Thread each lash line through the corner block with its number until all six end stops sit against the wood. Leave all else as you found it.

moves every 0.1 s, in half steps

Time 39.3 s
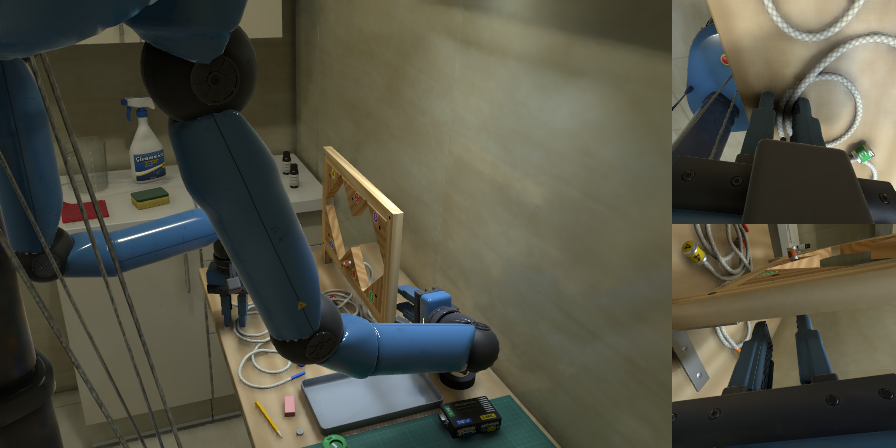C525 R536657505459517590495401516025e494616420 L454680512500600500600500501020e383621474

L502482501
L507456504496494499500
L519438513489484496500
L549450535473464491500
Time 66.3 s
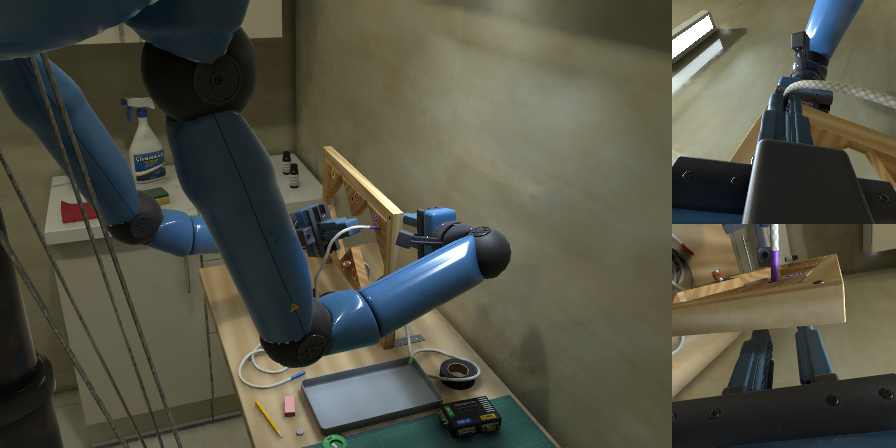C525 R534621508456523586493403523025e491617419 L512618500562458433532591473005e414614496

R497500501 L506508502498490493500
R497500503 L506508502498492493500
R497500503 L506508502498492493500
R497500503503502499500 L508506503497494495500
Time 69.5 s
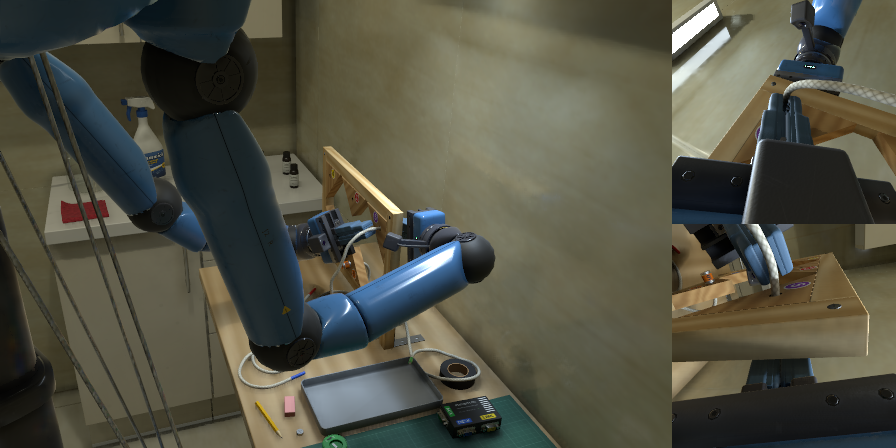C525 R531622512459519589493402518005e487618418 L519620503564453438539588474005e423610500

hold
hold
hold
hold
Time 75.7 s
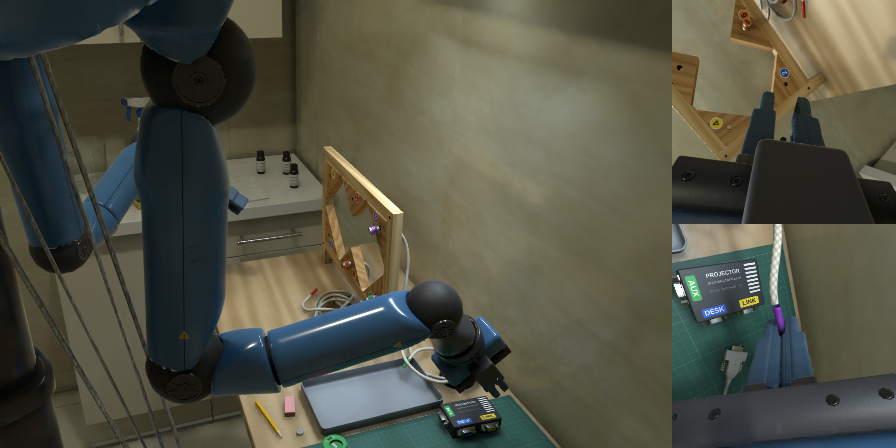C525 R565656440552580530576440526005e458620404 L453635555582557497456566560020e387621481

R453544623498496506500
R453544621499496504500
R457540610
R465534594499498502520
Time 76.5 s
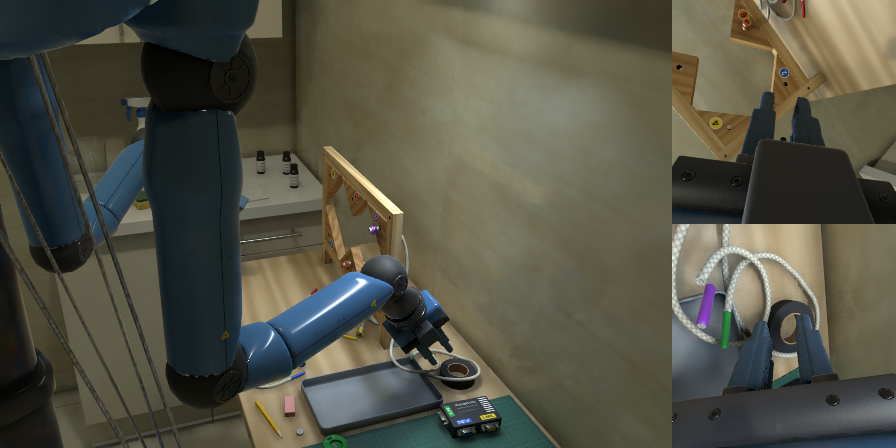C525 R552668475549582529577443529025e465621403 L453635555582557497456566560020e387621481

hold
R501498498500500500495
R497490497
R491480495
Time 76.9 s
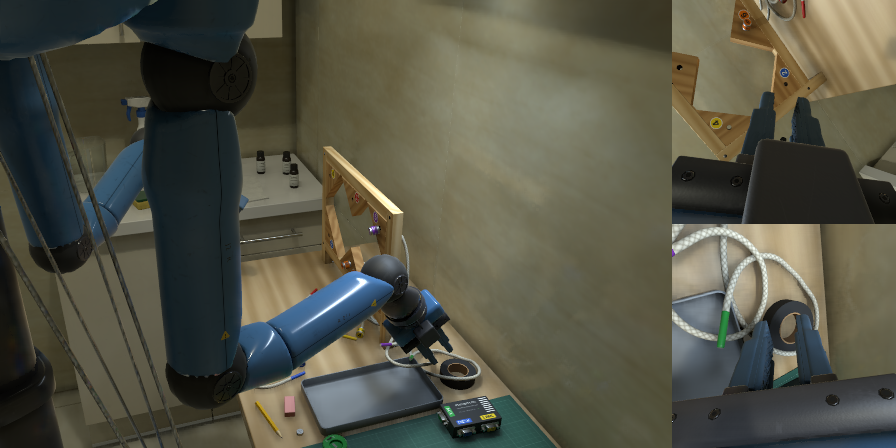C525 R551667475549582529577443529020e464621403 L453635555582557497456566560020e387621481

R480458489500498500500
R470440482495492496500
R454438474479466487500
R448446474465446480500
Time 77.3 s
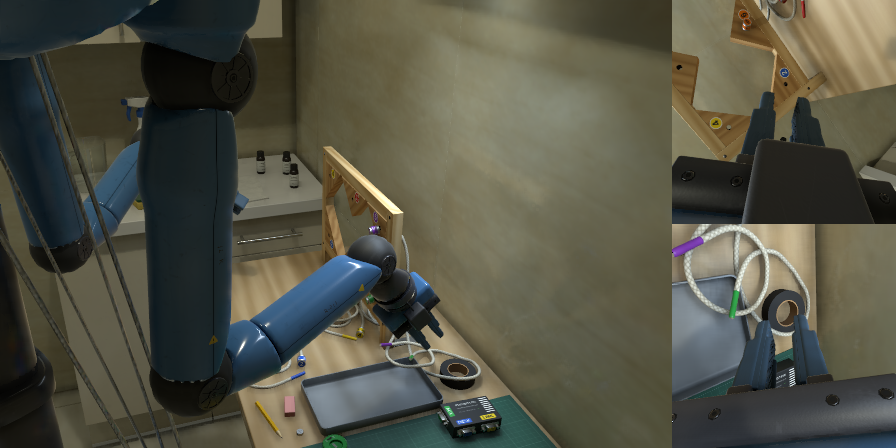C525 R545656471550582530570442542020e460620398 L453635555582557497456566560020e387621482

R465468484473460485500
R489490496
R500500500
hold
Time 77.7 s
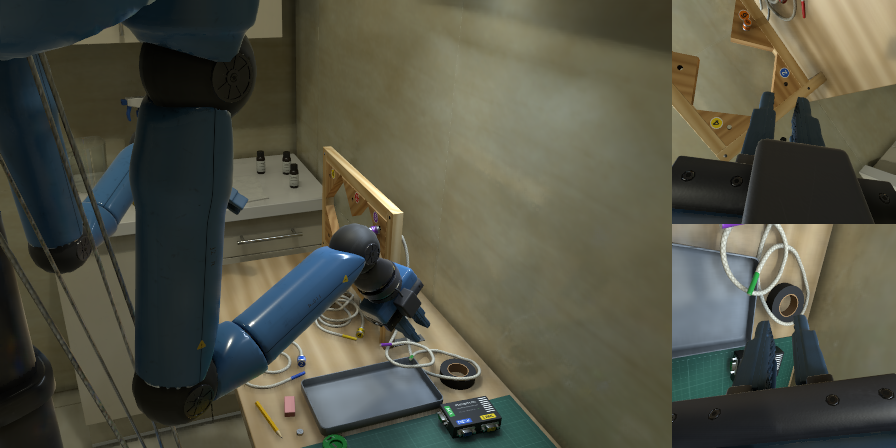C525 R540652469550582529557444560020e457619395 L453635555582557497456566560020e387621481

hold
hold
R478496491479466487500
R460494482458432473500
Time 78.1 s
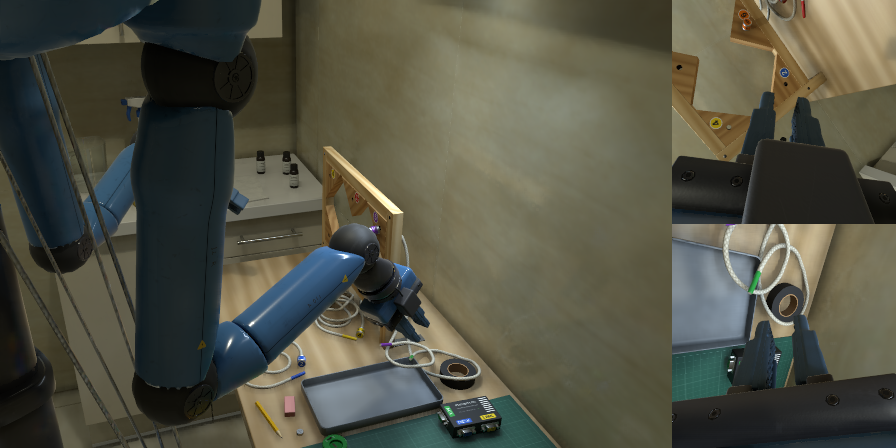C525 R539652468550582529548446569020e456619393 L453635555582557497456566560020e387621481

R453498482451420471500
R455504483449420470500
R457508484449420470500
R459510484450418473500
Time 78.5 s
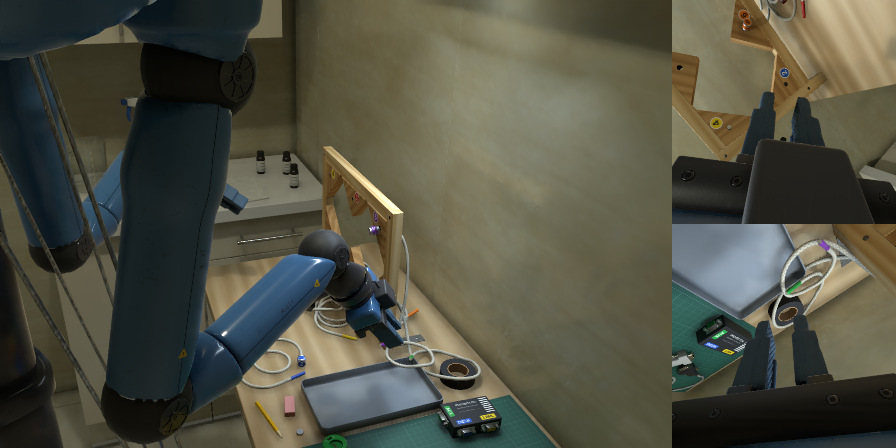C525 R528652464552581529486475596020e452616384 L453635555582557497456566560020e387621481

R461512485450418473500
R459512484451418471500
R459512484451418471500
R459514484450420473500
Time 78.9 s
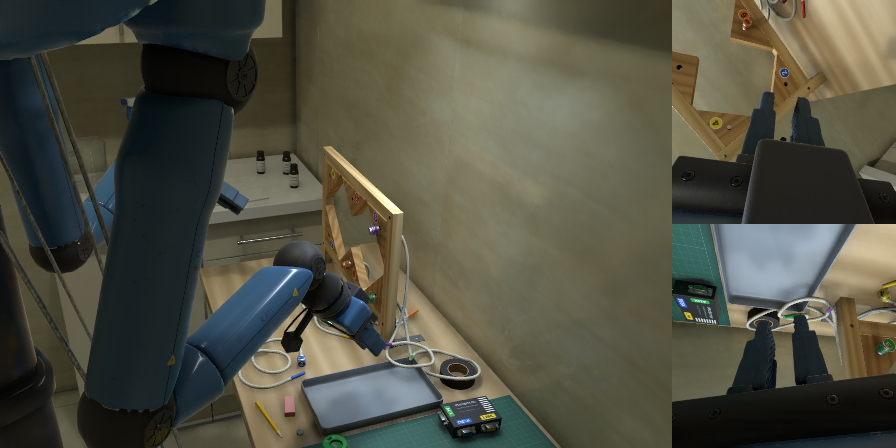C525 R520655461551581530430518570020e450613374 L453635555582557497456566560020e387621482

R459514484452418473500
R461516485452418473500
R461516485452418473500
R461514485452418473500
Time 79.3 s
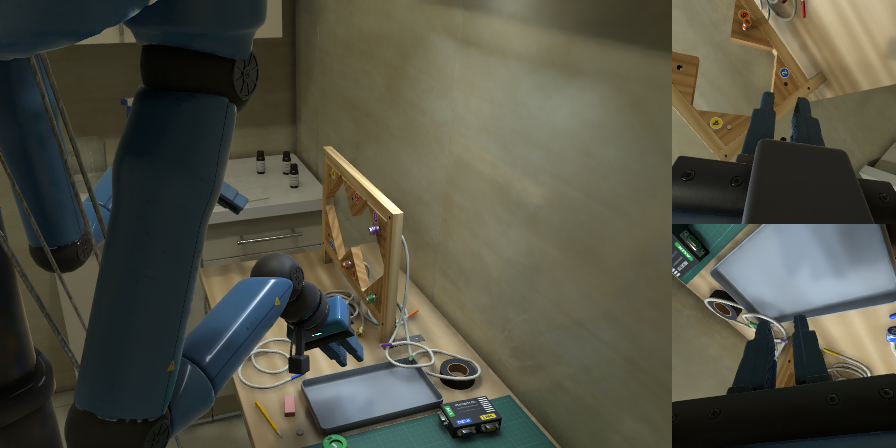C525 R511658457549582531413550505020e451609365 L453635555582557497456566560020e387621482

R461514483454416474500
R461516483454416474500
R461516483454416474500
R461516483454416474500
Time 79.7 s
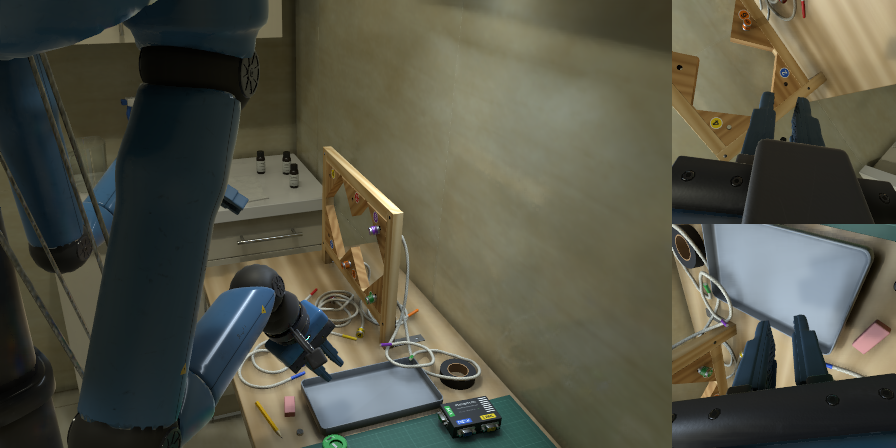C525 R502662454545583532444554437020e456606358 L453635555582557497456566560020e387621482

R461516483456416475500
R463516484455414477500
R464516482455414477500
R464516482457416477500
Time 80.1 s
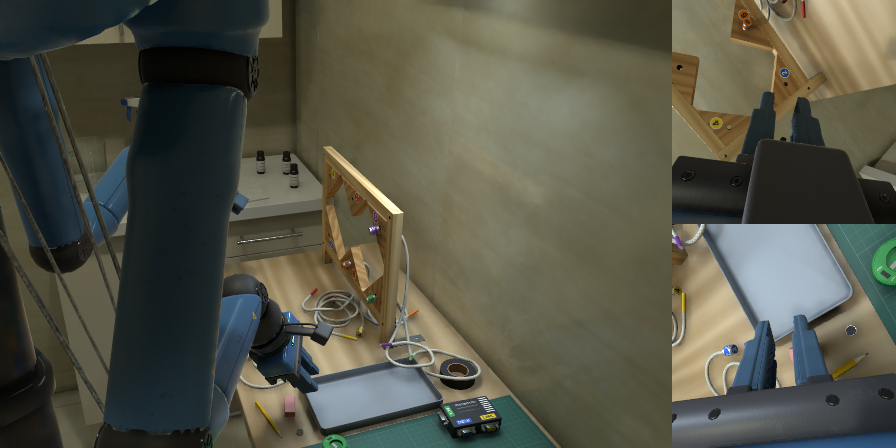C525 R494665450541586531507531405020e466603352 L453635555582557497456566560020e387621481

R467514485461420478500
R471512486466430482500
R479508489475448487500
R487506494485468493500
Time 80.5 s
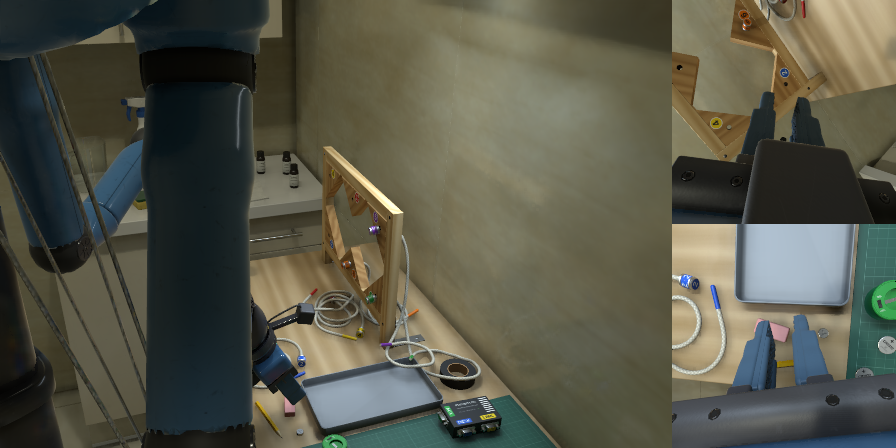C525 R488668447537588529557503418020e475602351 L453635555582557497456566560020e387621481

R494502498492486497500
hold
hold
hold
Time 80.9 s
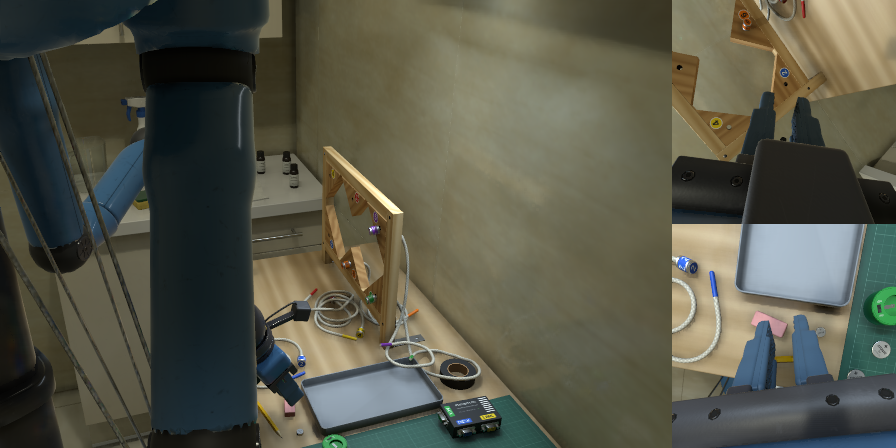C525 R487668446536589528562500422020e476602352 L453635555582557497456566560020e387621481

R500500500 B501503496
B505513484
B511527468
B517539453
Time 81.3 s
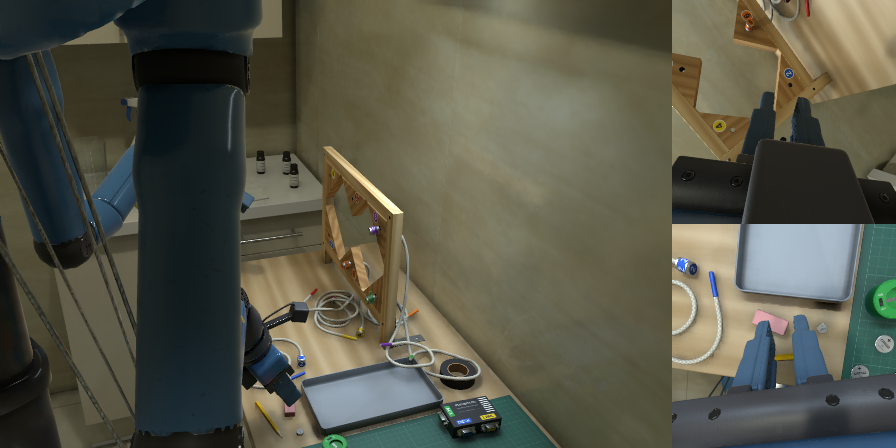C525 R486668447538589527558500419020e469602354 L458634557581558493459566563020e387621488

L494506513 B521547443
B523552437
B523552436
B521548440
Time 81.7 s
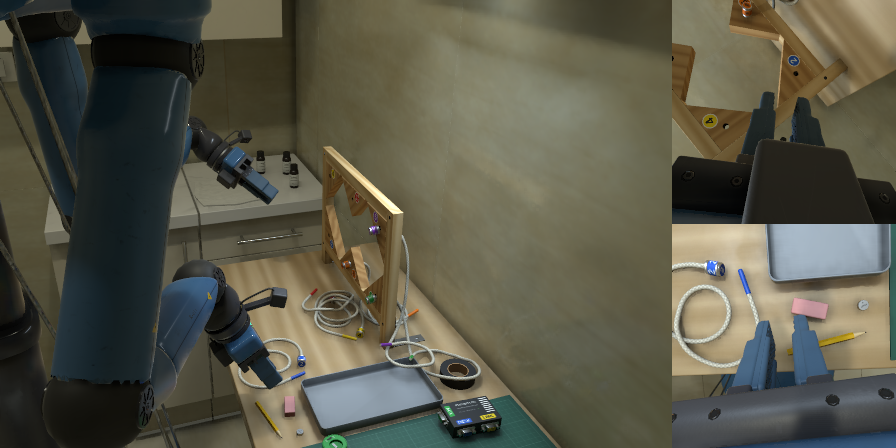C525 R477668457542589519542499409020e445602367 L470635571579557478471567569020e389621514

B518540450
B513529463
B506516480
hold
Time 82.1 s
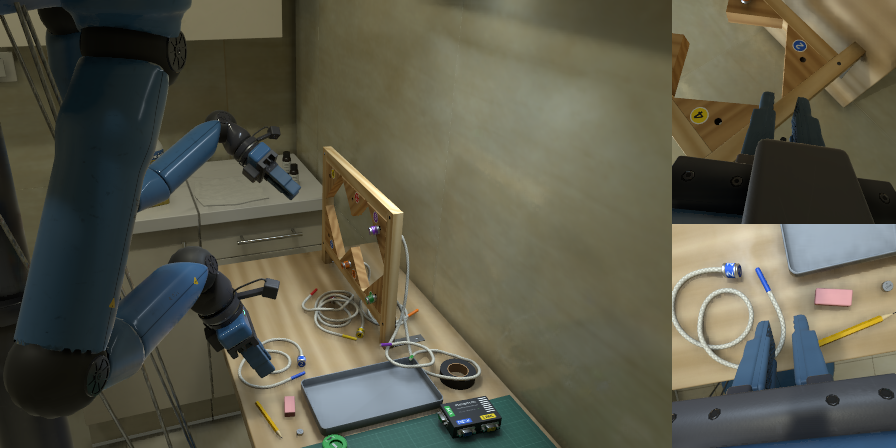C525 R475668463544589514531499405020e432602377 L481635577576557469479567572020e393621530

hold
hold
hold
hold
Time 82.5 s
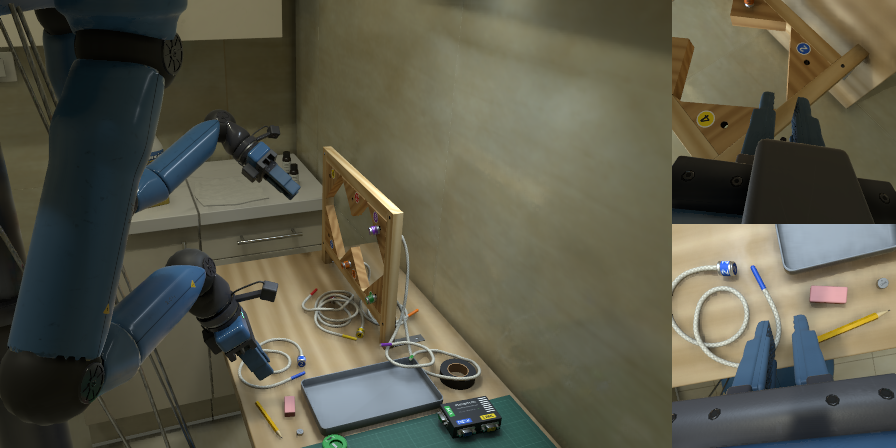C525 R475668461544589514531500405020e432602377 L480634575576557469479566572020e393621529

hold
R503500505 L504502508506508496506
R505500504500498500500 L506504508513520492500
L513508513525536483500
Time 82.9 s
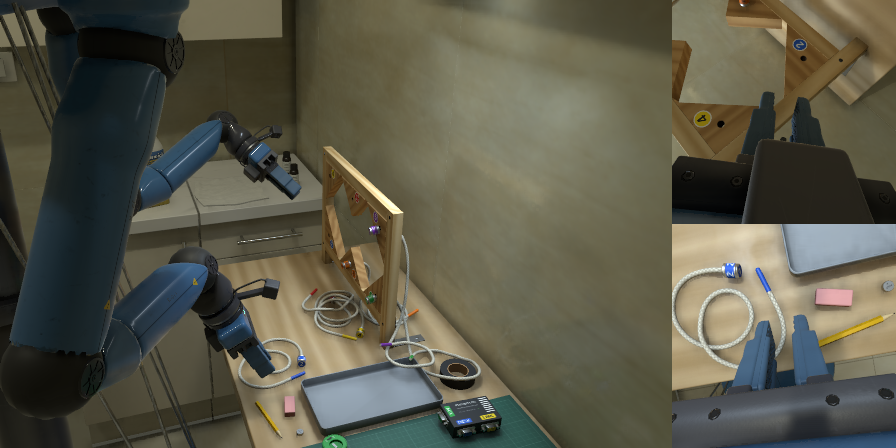C525 R475668463544589514532500405020e430602378 L481635577575557466487563576020e394621532

R503498499 L520512522534548475500
L524516529539558471500
L525518534542564468500
L527518534543564466500
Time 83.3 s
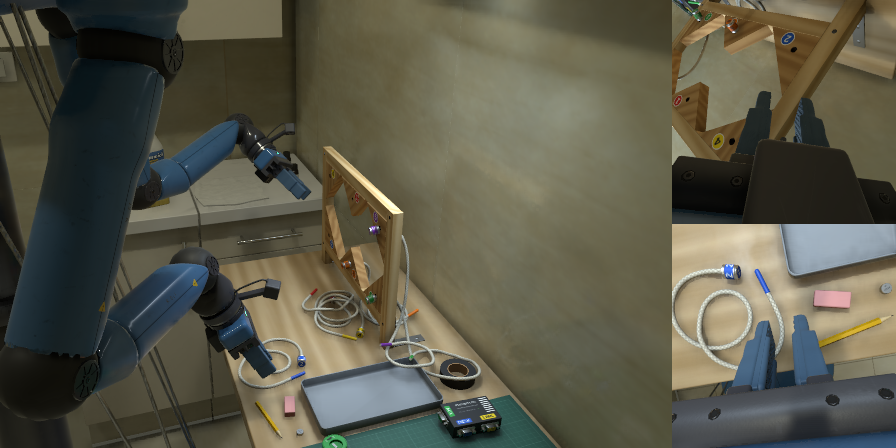C525 R475668463544589515532500405020e430602378 L486639583569553451533537587026e403618545

L525516532544564464500
L527514526544566464500
L528516524544564464500
L531516521542564463500
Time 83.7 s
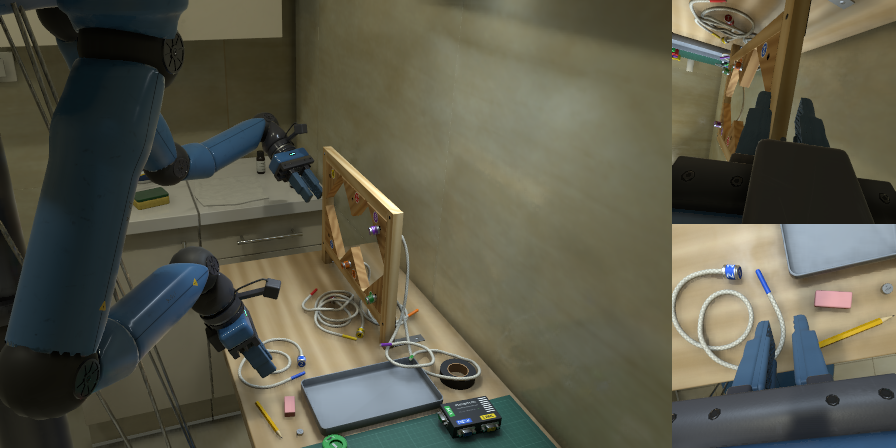C525 R475668463544589515532500405020e430602378 L492643589556554437577496564026e414610560

L532518517540564463500
L535518514540564463500
L537518508540566461500
L539518498540568461500
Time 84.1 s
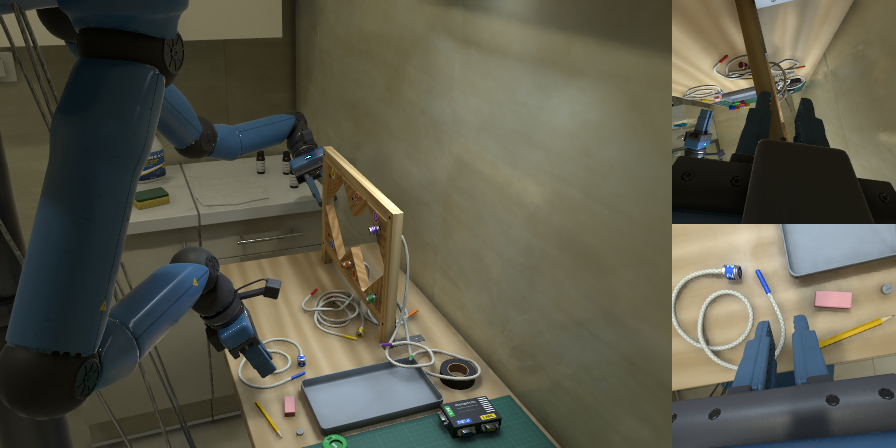C525 R476668463544589514532500405020e430602378 L500647592539560430590459514026e428598571

L538518487539570460500
L538520475535574459500
L535522465531576458500
L523522455525574462500
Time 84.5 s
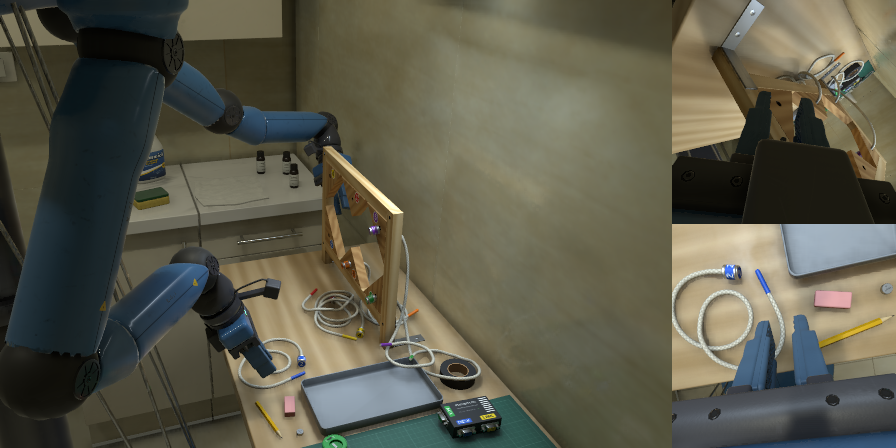C525 R476668463544589515532500405020e430602378 L508651587520569431564437455026e442586575

L512522451519568468500
L507516460511550479500
L502508475506532487500
L499502489
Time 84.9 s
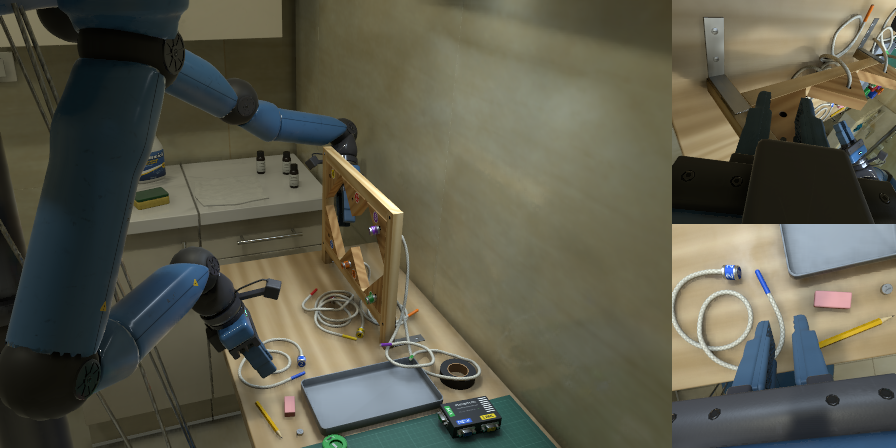C525 R476668463544589515532500405020e430602378 L510655578505574433529435430026e449581572

L499500497501504498500
hold
hold
hold
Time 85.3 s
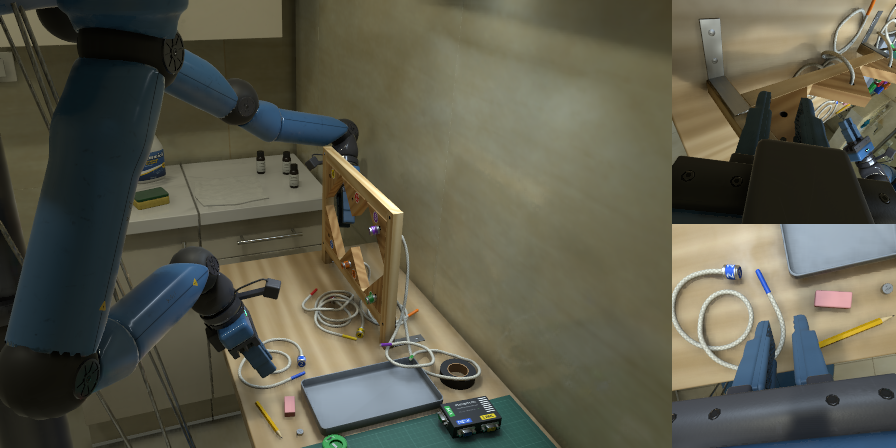C525 R475668463544589515532500405020e430602378 L510655578504574433527435429026e449581572

hold
R498500499
L501498498
R499500497
hold
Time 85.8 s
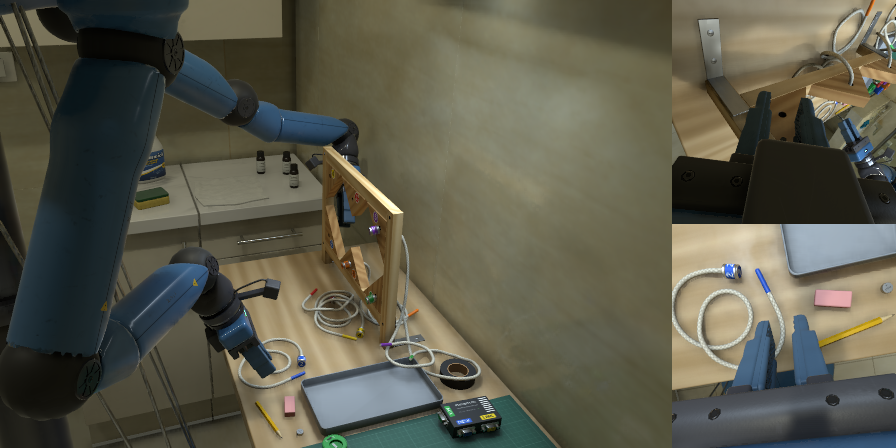C525 R475668463544589515532500405020e430602378 L510655578505574433527435429026e449581571

L500500500
hold
R503504503500498500500
R509516509499494504500
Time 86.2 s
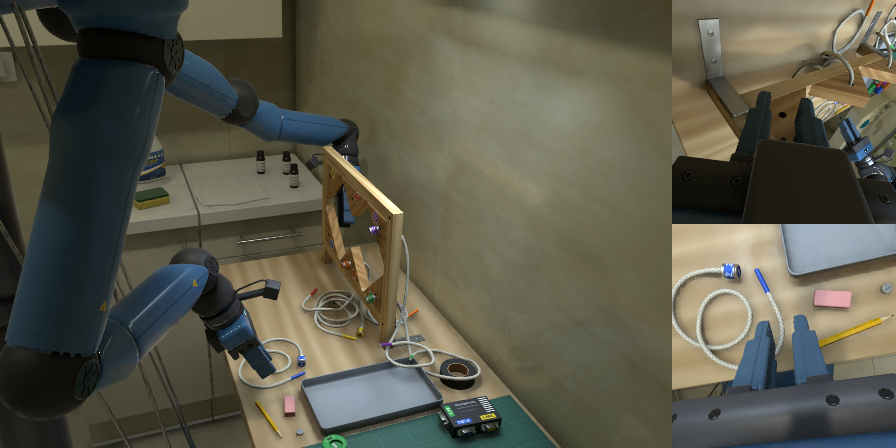C525 R476669463544589515533500405020e429602378 L510655578505574433527435429026e449581571

R513532513497488508500
R516548516497486508500
R513548513498488506500
R506530506
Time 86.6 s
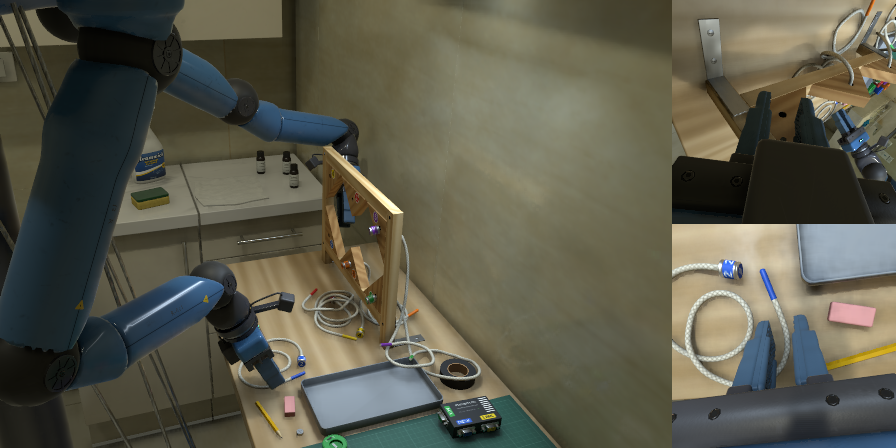C525 R479678466538591517541500409020e420606387 L510655578505574433527435429026e449581571

R502514501
hold
R501502498500500500480
hold
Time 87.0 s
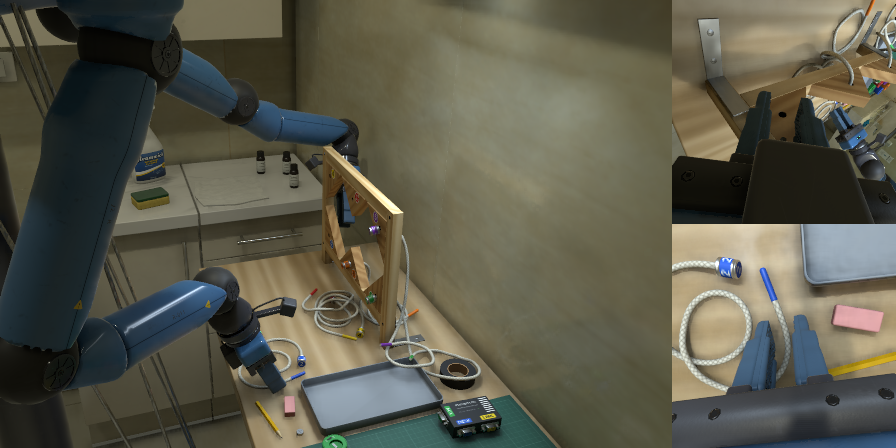C525 R479679466537591517542500409020e420606388 L510655578505574433527435429026e449581571

hold
hold
hold
hold
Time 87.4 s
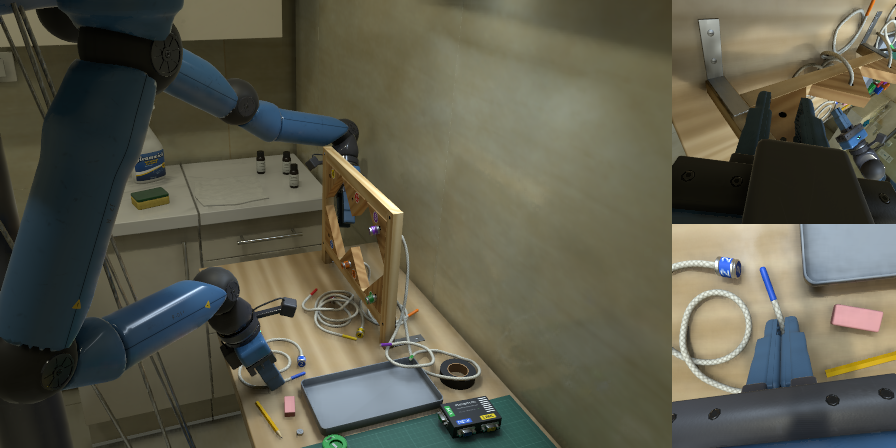C525 R479679466537591517542500409005e420606388 L510655578505574433527435429026e449581571

hold
hold
hold
hold
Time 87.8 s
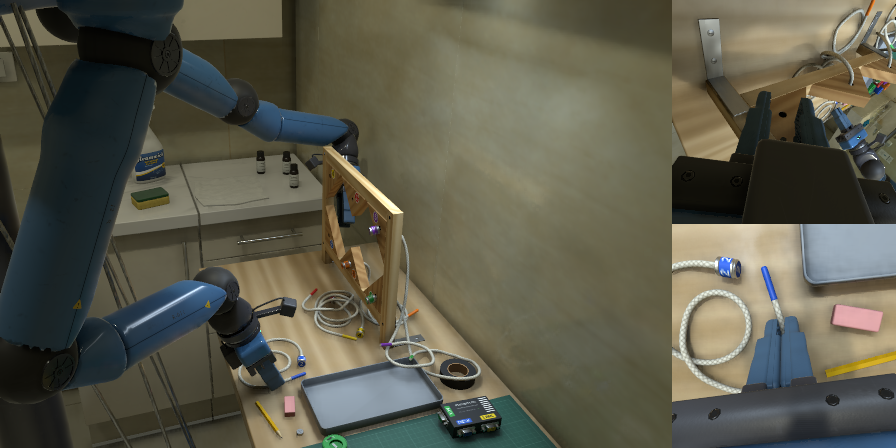C525 R479679466537591517542500409005e420606388 L510655578505574433527435429026e449581571

R498496499
R498486499
R496460499
R492436499
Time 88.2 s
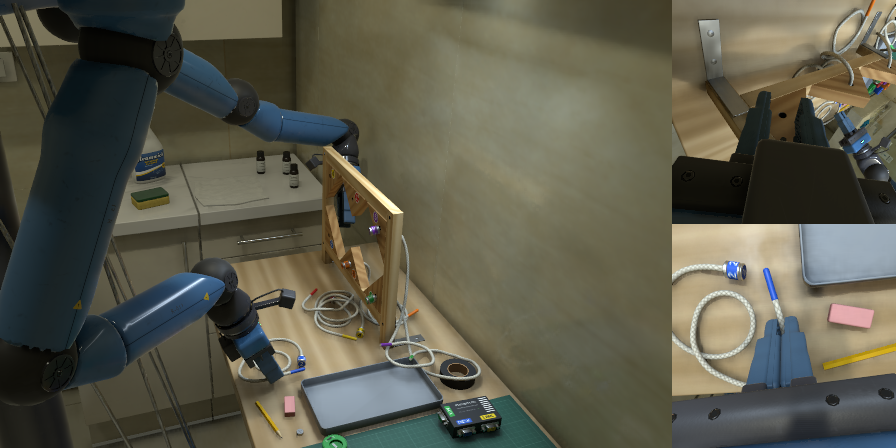C525 R478673466537591517542500409005e420605386 L510655578505574433527435429026e449581571

R489420509502500501500
R489414526506500500500
R493432559513498500500
R500458589517498499500
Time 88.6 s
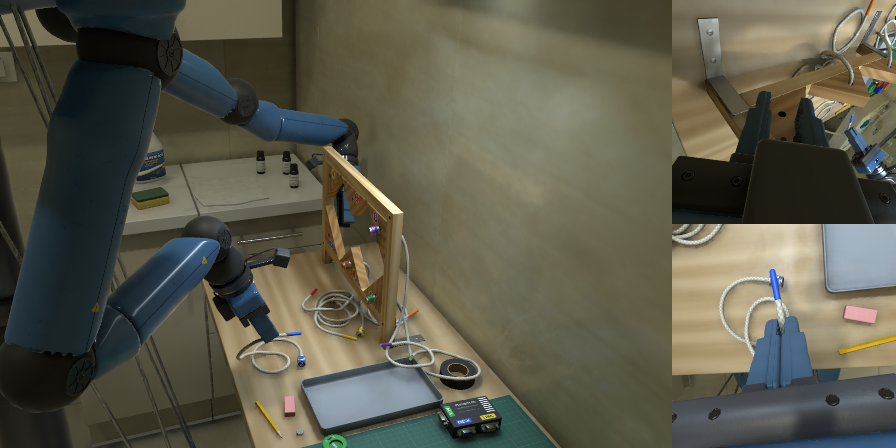C525 R476657475537590524542506410005e426606385 L510655578505574433527435429026e449581571

R505478605519500500500
R506488609520500498500
R504494607520498498500
R505498605520498498500
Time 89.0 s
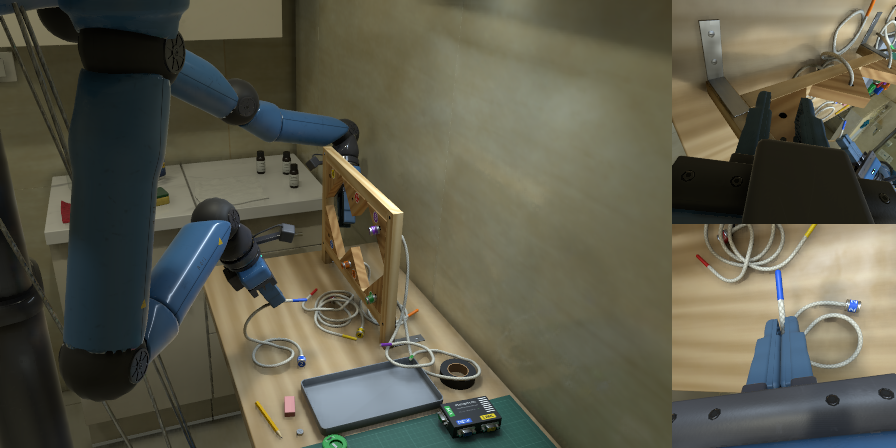C525 R477655498538585536543518412005e435614398 L510655578505574433527435429026e449581571

R505500605518500497500
R505502605518502497500
R507504606517502499500
R507504606515500499500
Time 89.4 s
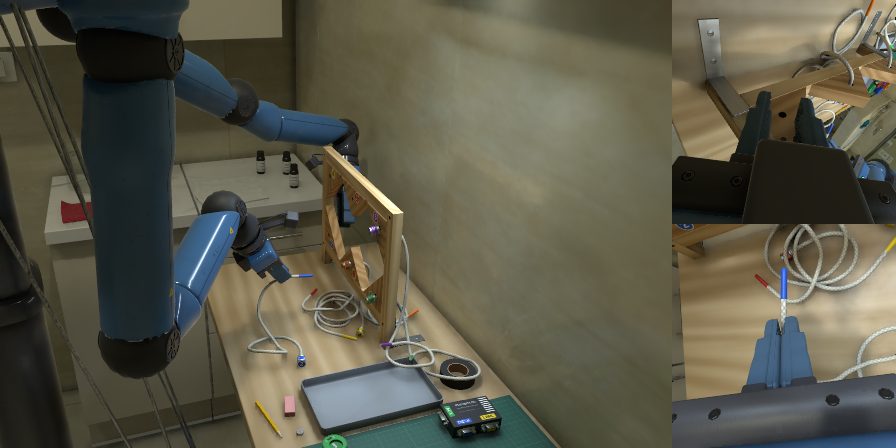C525 R479656522540579546542529414005e441619415 L510655578505574433527435429026e449581571

R505504605515500499500
R505504605515500499500
R505504605515502499500
R504504601515502499500
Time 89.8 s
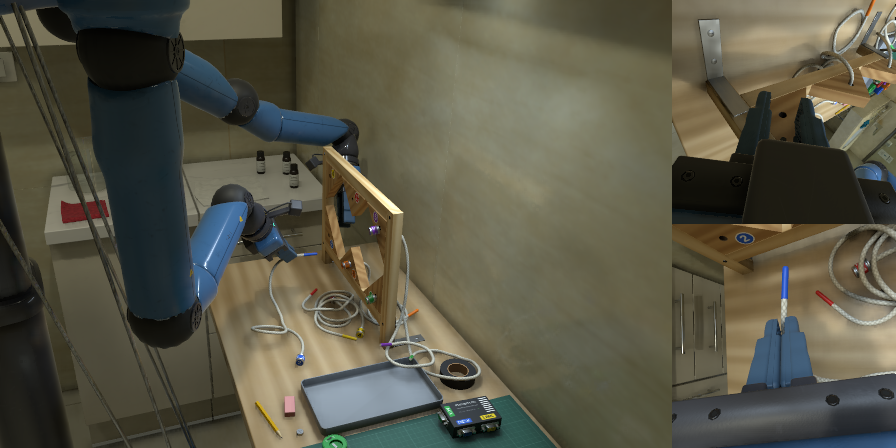C525 R480657545541573554541538417005e444621433 L510655578505574433527435429026e449581571

R504504594513500498500
R505504586511500499500
R503502560508500501500
R501500534506500500500
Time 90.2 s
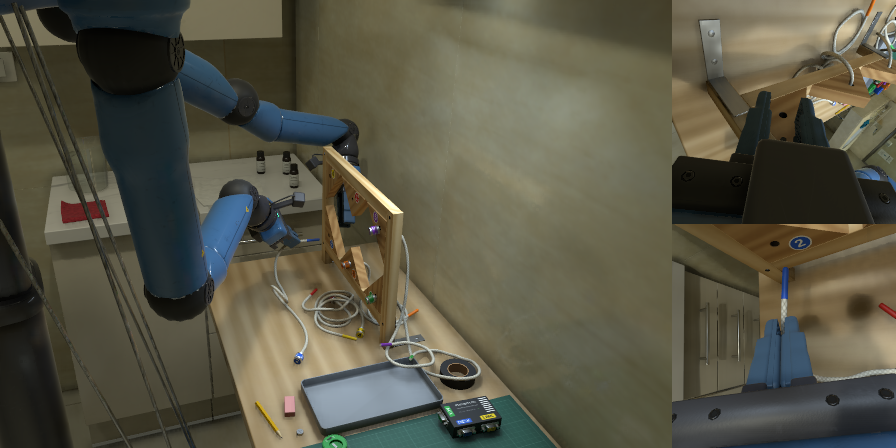C525 R480658562541569559541544420005e446620447 L510655578505574433527435429026e449581571

R502500513
hold
R501500498
hold
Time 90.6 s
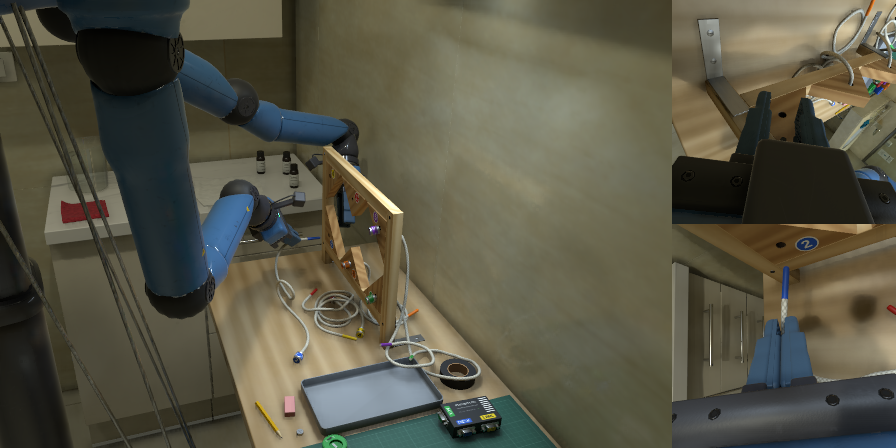C525 R480658563542568560541544421005e446619448 L510655578505574433527435429026e449581571

hold
hold
hold
hold
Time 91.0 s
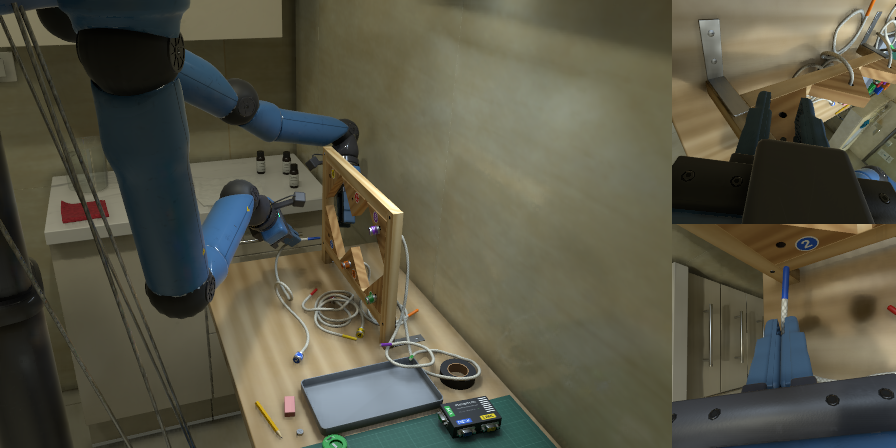C525 R481658563542568560541544421005e446619448 L510655578505574433527435429026e449581571

hold
R512500508
R522498516
R516498514
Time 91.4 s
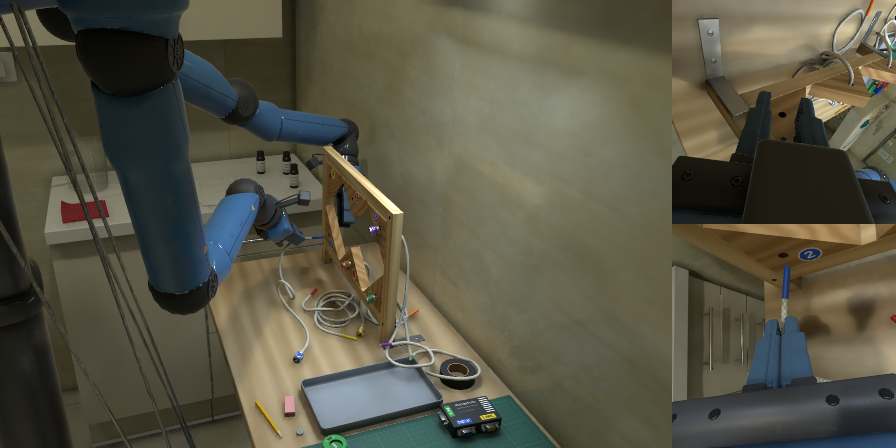C525 R483658565542569560541544420005e447619450 L510655578505574433527435429026e449581571

hold
hold
hold
hold
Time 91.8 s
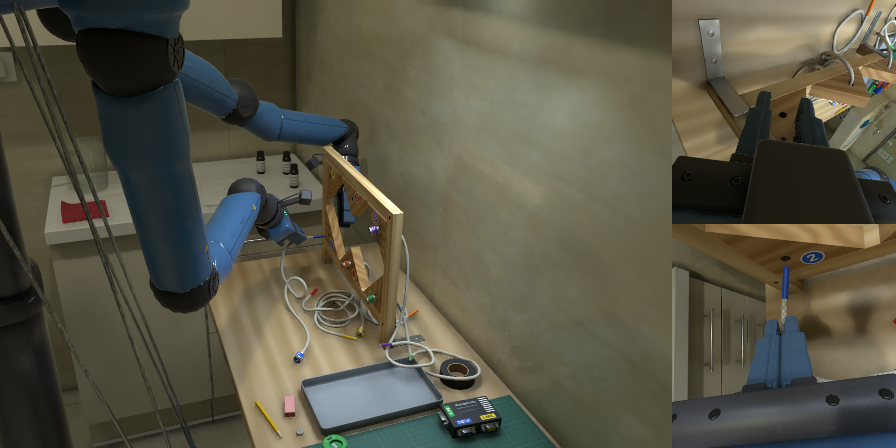C525 R484658565542568560541544421005e447619451 L510655578505574433527435429026e449581571

hold
hold
hold
hold
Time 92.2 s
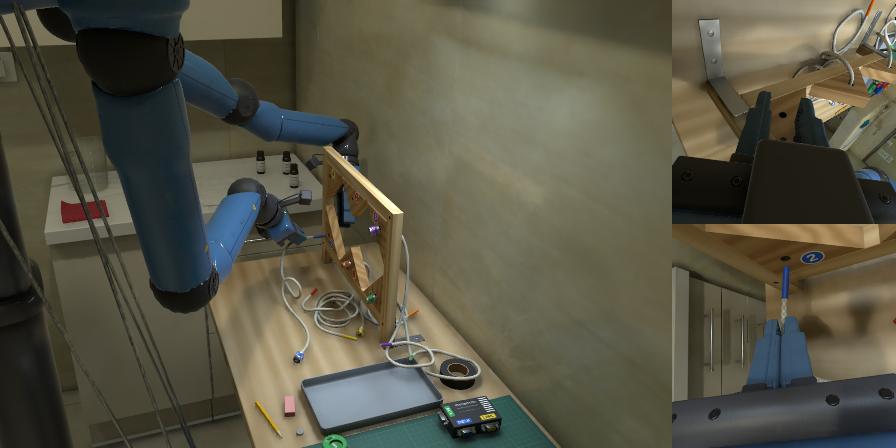C525 R484658565542568560541544421005e447619451 L510655578505574433527435429026e449581571

hold
hold
hold
hold
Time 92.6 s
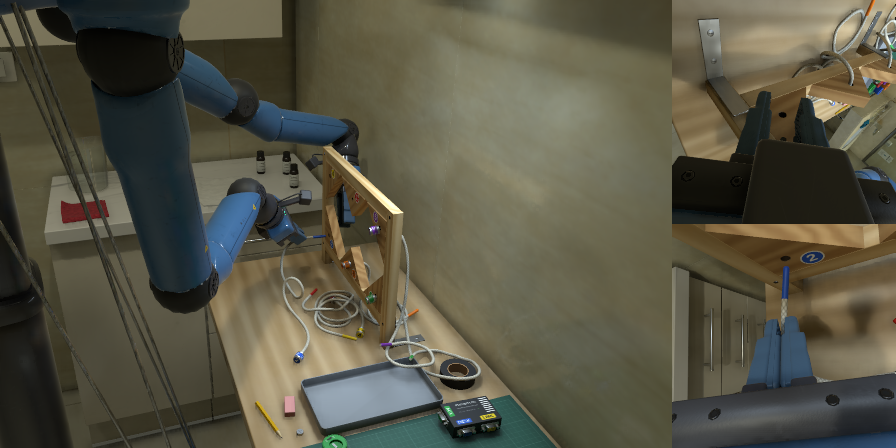C525 R484658565542568560541544421005e447619451 L510655578505574433527435429026e449581571

R504500501 L501502498
R508500503 L499504496
R509498503 L498504493
R509498503 L498506493
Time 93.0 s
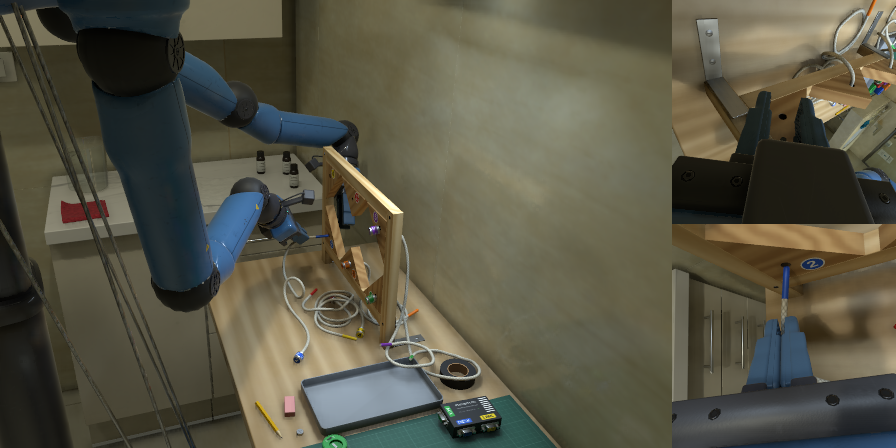C525 R485657566542568560542544421005e447619452 L510656577505574433528435429026e449582571

R509500503 L500506494
R509500503498498499500 L500504494
R511498499495496496500 L498504493
R511498497493494496500 L498506493
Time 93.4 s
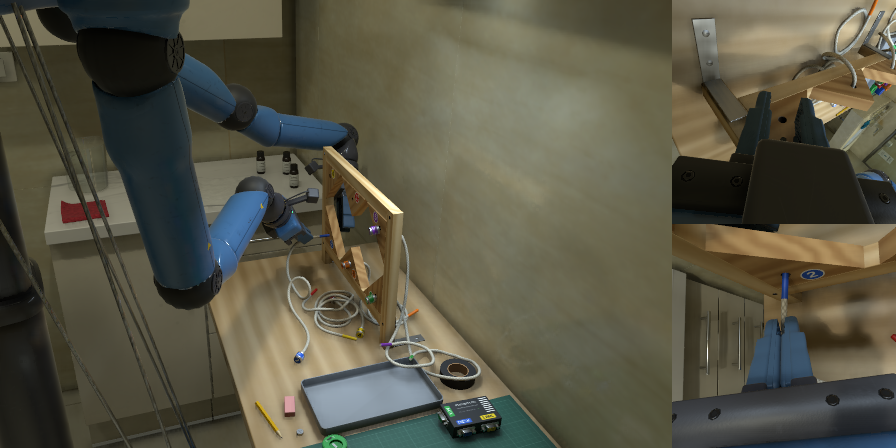C525 R488658566541569559544542420005e448618453 L510657576505574433527435429026e448583570

R511498497493494496500 L500504494498500499500
R511500499495496496500 L500504494
R510500501 L499504496
R509500503 L497506495
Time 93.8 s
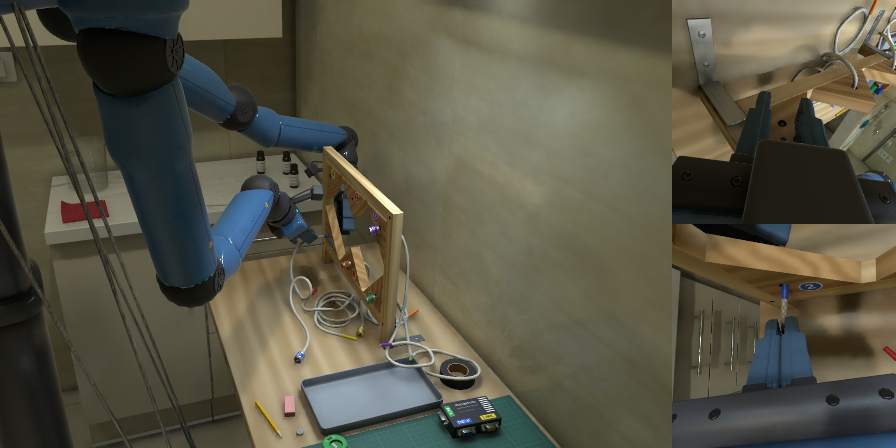C525 R490657566541570558547538420005e449618454 L510658574505574433527434430026e448583570

R509500503 L498504493
R509500503 L498504493
R511498504 L498504493
R511498504 L498506493
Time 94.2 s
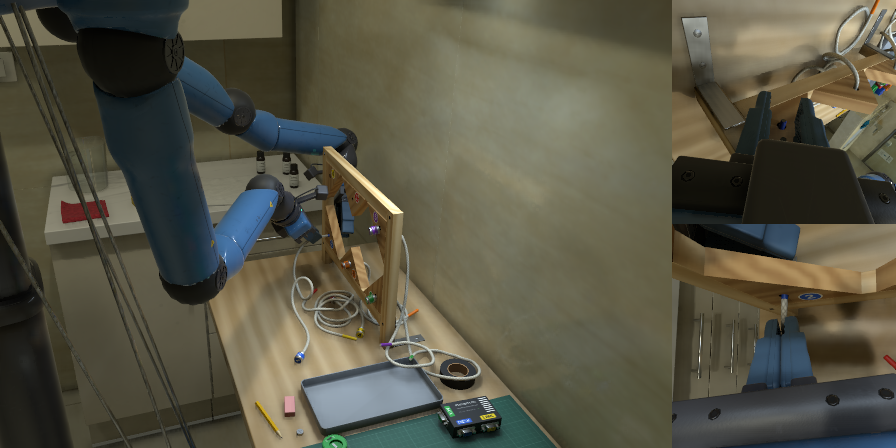C525 R493658567541570558547538420005e449618455 L509659573505574433527434430026e448585568

R509498503 L497506495
R509500503 L499504496
R509500503 L500504494498502499500
R511498504 L498504493
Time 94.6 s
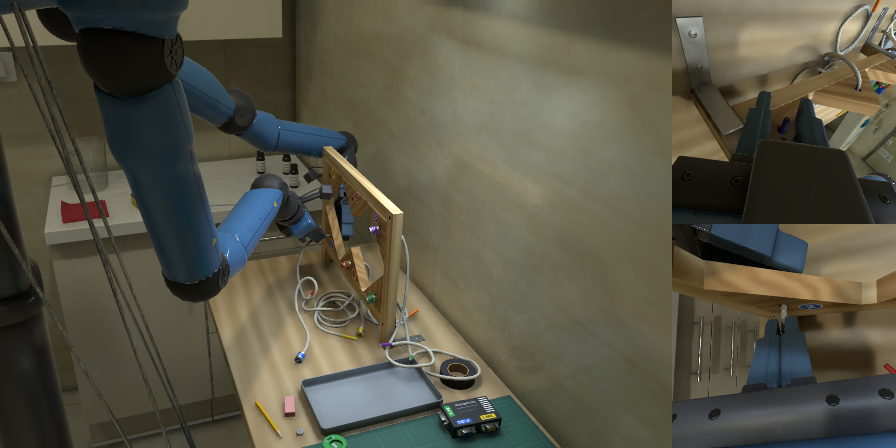C525 R495657568541570558547538420005e450617456 L509661572504573432526433430026e448585568

R509498503 L499504496500500500500
hold
hold
R498500499 L498498499500500500474
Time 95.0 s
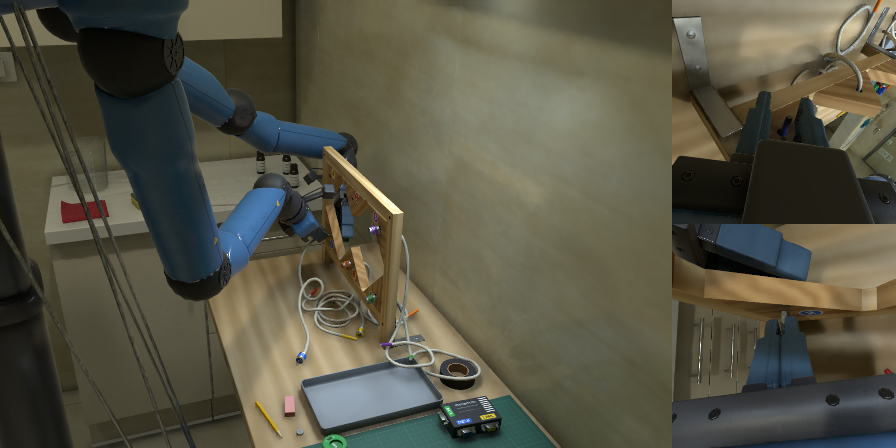C525 R496657568541570558547538420005e451617457 L509661571504573432527434430026e448585568

hold
L500500500
hold
hold
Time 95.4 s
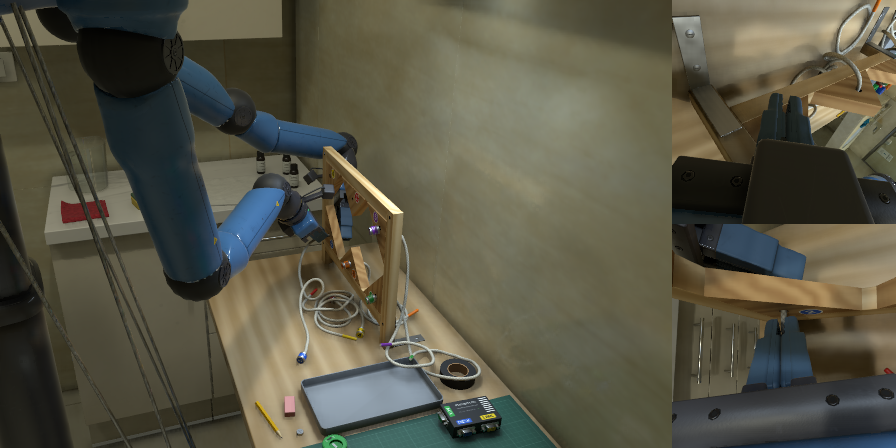C525 R496657568541570558547538420005e451617457 L509661571504573432527433430005e448585568

hold
hold
hold
hold
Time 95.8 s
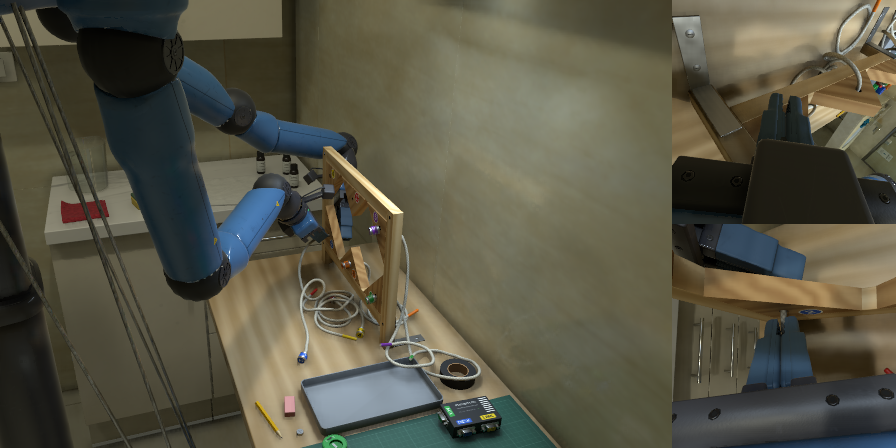C525 R496657568541570558547538420005e451617457 L509661571504573432527433430005e448585568

hold
hold
hold
hold
